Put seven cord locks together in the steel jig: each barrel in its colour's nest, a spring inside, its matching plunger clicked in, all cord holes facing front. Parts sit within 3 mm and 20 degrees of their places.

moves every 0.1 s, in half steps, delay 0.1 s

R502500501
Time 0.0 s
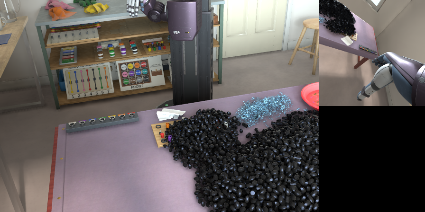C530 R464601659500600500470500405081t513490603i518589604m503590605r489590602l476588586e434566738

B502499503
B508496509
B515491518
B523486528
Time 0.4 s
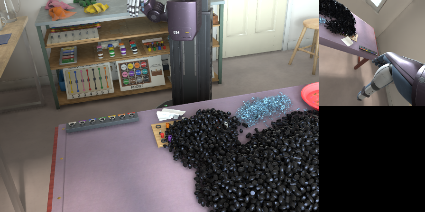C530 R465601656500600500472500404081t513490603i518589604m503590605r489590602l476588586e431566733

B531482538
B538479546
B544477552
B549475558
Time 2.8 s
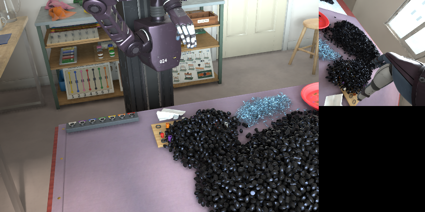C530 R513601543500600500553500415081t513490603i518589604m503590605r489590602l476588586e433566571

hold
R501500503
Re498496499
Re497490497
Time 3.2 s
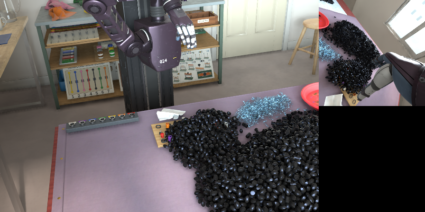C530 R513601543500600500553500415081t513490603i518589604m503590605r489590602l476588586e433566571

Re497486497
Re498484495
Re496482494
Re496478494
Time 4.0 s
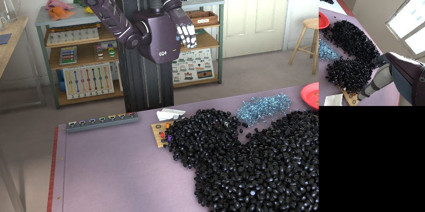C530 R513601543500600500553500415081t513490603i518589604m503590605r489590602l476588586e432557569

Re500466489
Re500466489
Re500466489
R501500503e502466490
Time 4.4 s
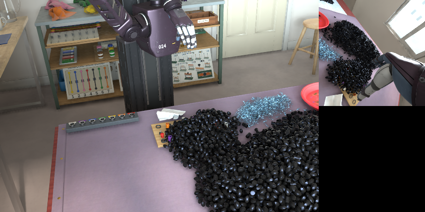C530 R513601543500600500553500415081t513490603i518589604m503590605r489590602l476588586e432550567

Re503466488
Re504466486
Re505466487
Re505466487
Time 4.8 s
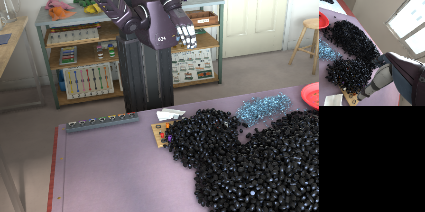C530 R513601543500600500553500415081t513490603i518589604m503590605r489590602l476588586e434543564

Re508466486
Re508466486
Re508468486
Re509470484
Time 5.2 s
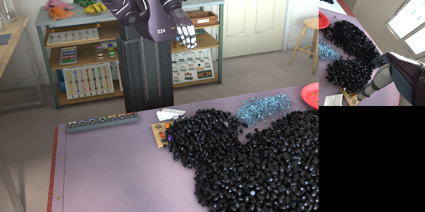C530 R513601543500600500553500415081t513490603i518589604m503590605r489590602l476588586e435536562

Re512470483
R501498503e512470483
Re512472483
Re511476485
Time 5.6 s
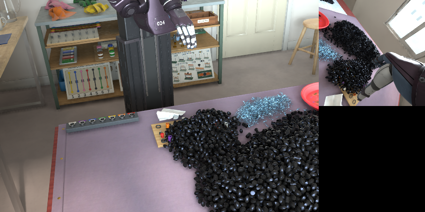C530 R513601543500600500553500415081t513490603i518589604m503590605r489590602l476588586e438530558

Re510482487
Re507486490
Re504490491
R501498503
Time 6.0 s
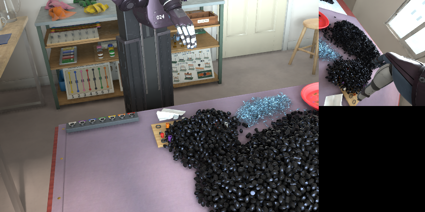C530 R513601543500600500553500415081t513490603i518589604m503590605r489590602l476588586e440527556

Re502494496
hold
hold
hold
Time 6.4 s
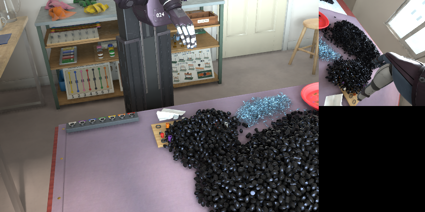C530 R513601543500600500553500415081t513490603i518589604m503590605r489590602l476588586e440526555

hold
Rt501500500i500501500
Rt520513502i501508497m500504499r500501500
Rt544538495i502516491m500514497r499508497l499502499
Rt549562479i504529480m500527490r498517492l496504497
Rt526575463i504526479m500529487r497521488l493510492
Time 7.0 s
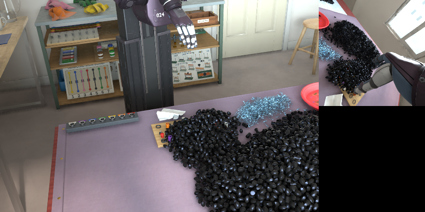C530 R513601543500600500553500415076t545510604i519598600m503599604r489595601l476589585e440526555

Rt496563464i503516485m500524484r497522485l491515485
Rt483539477m500512490r498513490l494512488
Rt485518489i500502498m501506494r499508492l496507492
Rt492507496r499504495
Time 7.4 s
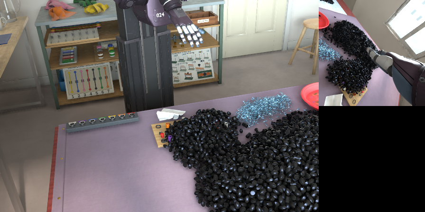C530 R513601543500600500553500415027t552584564i522620582m503627587r486619585l468601575e440526555

R507498499499496497500t495503499
R524498489496484494500i500500499e492524483
R542500477494472489500t498501500i501500500e488544471
R549502471495466487500i500500499e489550469
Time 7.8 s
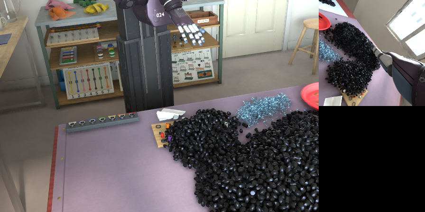C530 R516601541503600499558497419025t548587563i522620582m504629586r485622582l467601575e439530553

R550504469494466484500
R548514475494466484500
R542528479494464484500
R531544483494464484500t501500500
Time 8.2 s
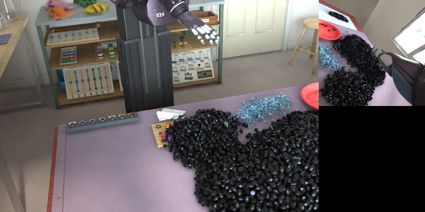C530 R526603535513599497575488436025t547587562i522620581m504629586r485622582l467601574e439539548

R523552486494466484500
R517558492494466482500
R513558495494466484500
R509560495494466484500t499500500
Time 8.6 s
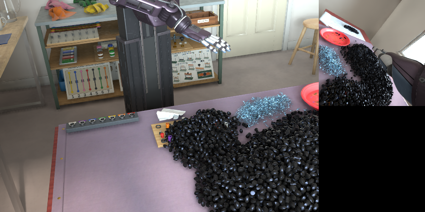C530 R531614532525597497587477456025t548587562i522620581m504629586r485622582l467601574e438551543

R506560496494466484500
R503562497494466484500
R503560499494466484500
R503560499494464484500t498501500
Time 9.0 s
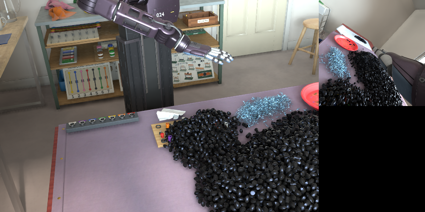C530 R532626531535594500592466480025t548587562i522620581m504629586r485622582l467601574e437563541

R503560499495466485500
R502560501495466487500t501500500
R502560501493466486500t501500500
R500562500494466484500l500502498
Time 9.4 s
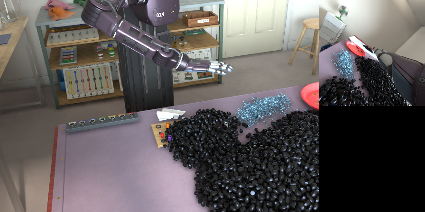C530 R533638531544590506590456504025t547587562i522620581m504629586r485622582l467601574e441574540

R499568502495472487500
R499584502497484492500t501500500l500502498
R501598503l499502498
R501598503t499500500
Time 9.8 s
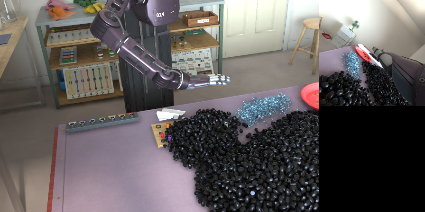C530 R533654531549586511584450520025t548587562i522620581m504629586r485622582l467603572e447588541

R501592503
R499578502
R499562502
R499548502
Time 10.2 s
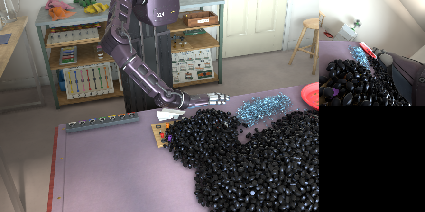C530 R533672531549586512584450520025t546587562i522620581m504629586r485622582l466604571e453601544

R502532501
R502516501
R501504503
hold
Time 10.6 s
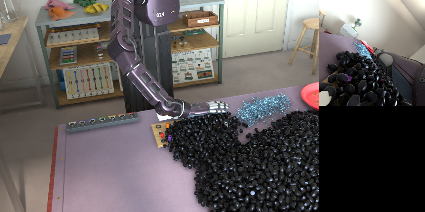C530 R533678531549586511584450520025t546587562i522620581m504629586r485622582l466604571e455604546

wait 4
R501498503
hold
hold
R499510502
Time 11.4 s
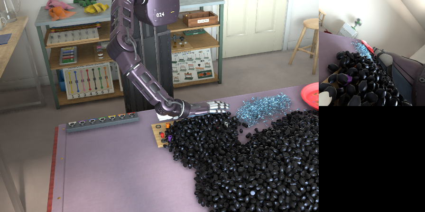C530 R533677531549586511584450520025t546587562i522620581m504629586r485622582l466604571e455604546

R499520502
R501528503502498501500
R501526503
R501522503
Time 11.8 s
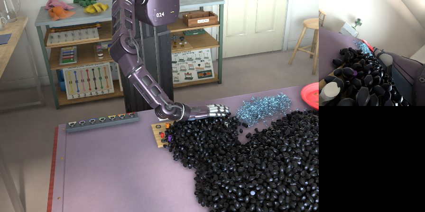C530 R533682531549586512584450520025t546587562i522620581m504629586r485622582l466604571e458608548

R500516504
R501508503
hold
R499504502i500500501
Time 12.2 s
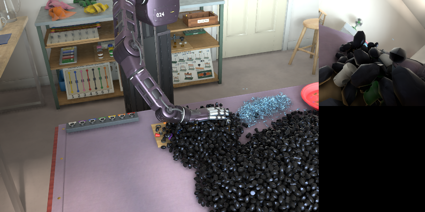C530 R533684531549587512584450520025t547587562i522621581m504629586r485622581l466604571e460610549

Rl500501498
hold
hold
Rl500501499
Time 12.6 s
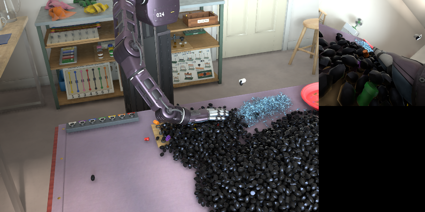C530 R533685531549587512584450520025t547587562i522621582m504629586r485622581l466603572e460610549

hold
hold
R501498503l500501498
hold
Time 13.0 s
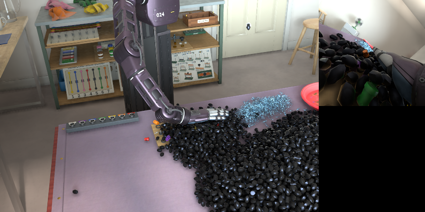C530 R533685531549586512584450520025t547587562i522621582m504629586r485622581l466604571e460610549

hold
Rl500501499
Rl500501499
hold
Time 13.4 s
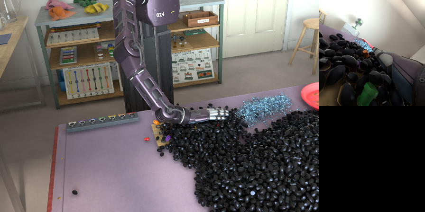C530 R533685531549586512584450520025t547587562i522621582m504629586r485622581l467604571e460610549

Rl500501499
hold
hold
hold
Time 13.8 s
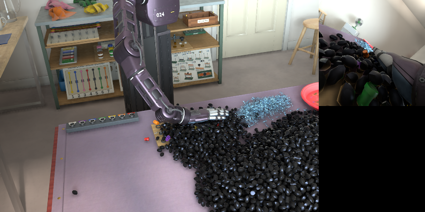C530 R533685531549586512584450520025t547587562i522621582m504629586r485622581l466604570e460610549

hold
hold
hold
hold
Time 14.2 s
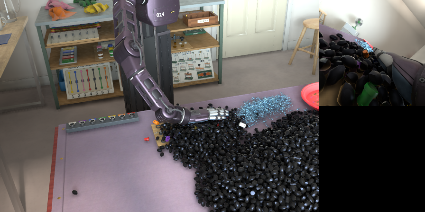C530 R533685531549586512584450520025t547587562i522621582m504629586r485622581l466604570e460610549

hold
hold
hold
hold
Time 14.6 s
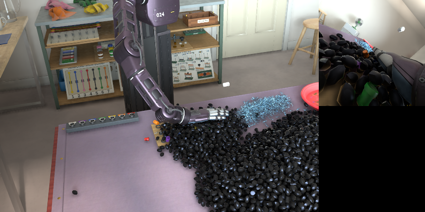C530 R533685531549586512584450520025t547587562i522621582m504629586r485622581l466604570e460610549

hold
hold
hold
hold
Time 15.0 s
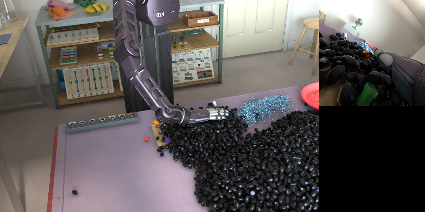C530 R533685531549586512584450520025t547587562i522621582m504629586r485622581l466604570e460610549

hold
hold
hold
hold
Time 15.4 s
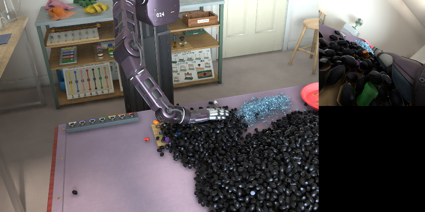C530 R533685531549586512584450520025t547587562i522621582m504629586r485622581l466604570e460610549

hold
hold
hold
hold
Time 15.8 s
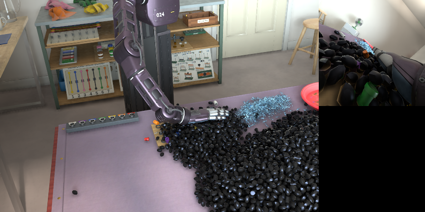C530 R533685531549586512584450520025t547587562i522621582m504629586r485622581l466604570e460610549

hold
hold
hold
hold
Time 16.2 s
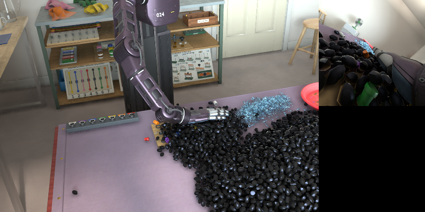C530 R533685531549586512584450520025t547587562i522621582m504629586r485622581l466604570e460610549

hold
hold
hold
hold
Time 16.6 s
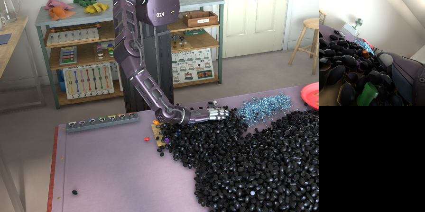C530 R533685531549586512584450520025t547587562i522621582m504629586r485622581l466604570e460610549

hold
hold
hold
hold
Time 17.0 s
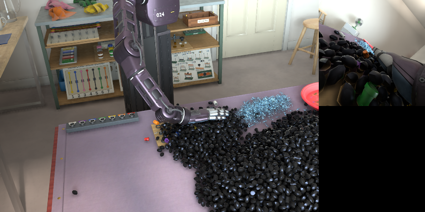C530 R533685531549586512584450520025t547587562i522621582m504629586r485622581l466604570e460610549

hold
hold
hold
hold
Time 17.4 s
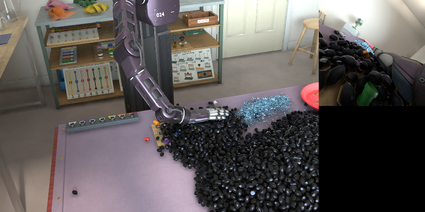C530 R533685531549586512584450520025t547587562i522621582m504629586r485622581l466604570e460610549

hold
hold
hold
hold
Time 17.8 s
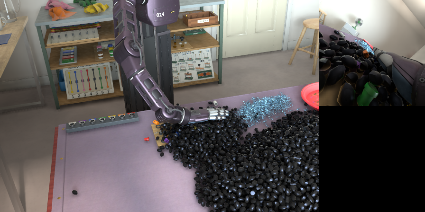C530 R533685531549586512584450520025t547587562i522621582m504629586r485622581l466604570e460610549

hold
hold
hold
hold
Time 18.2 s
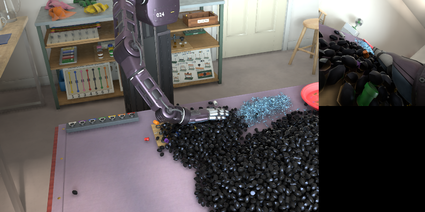C530 R533685531549586512584450520025t547587562i522621582m504629586r485622581l466604570e460610549

hold
hold
hold
hold
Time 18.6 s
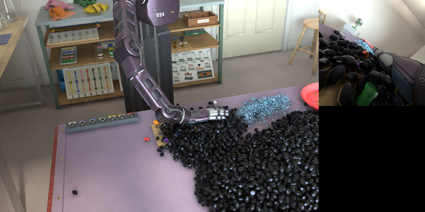C530 R533685531549586512584450520025t547587562i522621582m504629586r485622581l466604570e460610549

hold
hold
hold
hold
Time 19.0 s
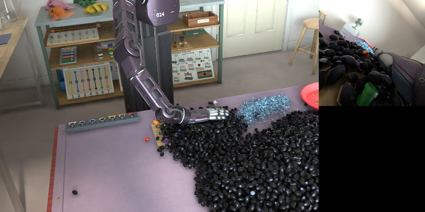C530 R533685531549586512584450520025t547587562i522621582m504629586r485622581l466604570e460610549

hold
hold
hold
hold
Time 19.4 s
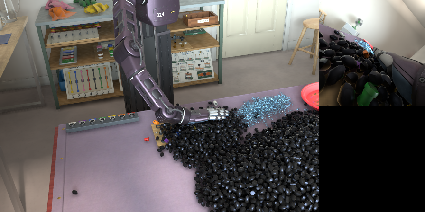C530 R533685531549586512584450520025t547587562i522621582m504629586r485622581l466604570e460610549

hold
hold
hold
hold
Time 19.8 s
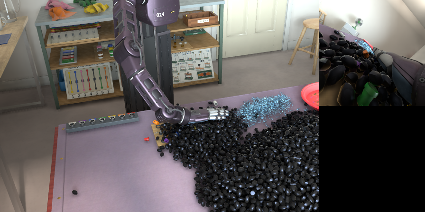C530 R533685531549586512584450520025t547587562i522621582m504629586r485622581l466604570e460610549

hold
hold
hold
hold
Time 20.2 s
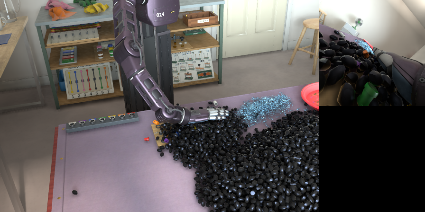C530 R533685531549586512584450520025t547587562i522621582m504629586r485622581l466604570e460610549

hold
hold
hold
hold
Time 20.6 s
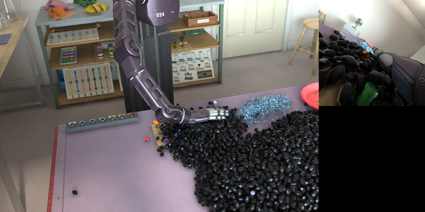C530 R533685531549586512584450520025t547587562i522621582m504629586r485622581l466604570e460610549

hold
hold
hold
hold
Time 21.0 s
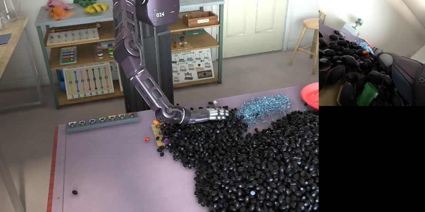C530 R533685531549586512584450520025t547587562i522621582m504629586r485622581l466604570e460610549

hold
hold
hold
hold
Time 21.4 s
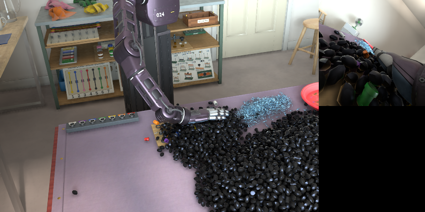C530 R533685531549586512584450520025t547587562i522621582m504629586r485622581l466604570e460610549

hold
hold
hold
hold
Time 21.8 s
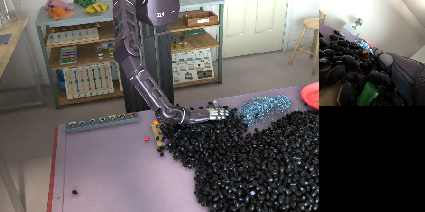C530 R533685531549586512584450520025t547587562i522621582m504629586r485622581l466604570e460610549

hold
hold
hold
hold
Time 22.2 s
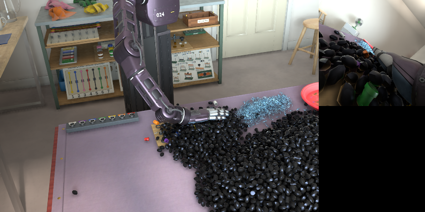C530 R533685531549586512584450520025t547587562i522621582m504629586r485622581l466604570e460610549

hold
hold
hold
hold
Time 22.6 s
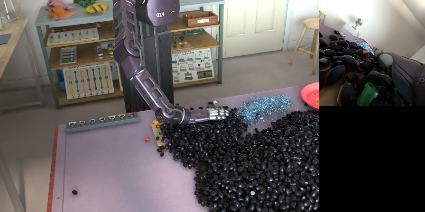C530 R533685531549586512584450520025t547587562i522621582m504629586r485622581l466604570e460610549

R499488502
R499474502
R501458503
R501446503
